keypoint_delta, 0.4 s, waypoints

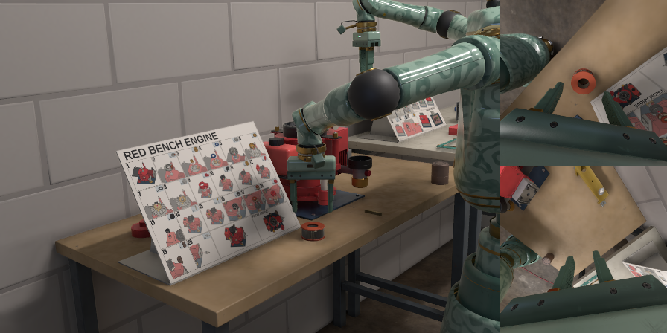R 383 151 1914, 0 100 0, -29 0 96, 34. L 129 424 1291, 0 100 0, -99 0 15, 73. Base. Camera 1263, -1 24 97, 100 5 0

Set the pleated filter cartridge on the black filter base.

R500500500 L500549500500501499501500504 B500500500
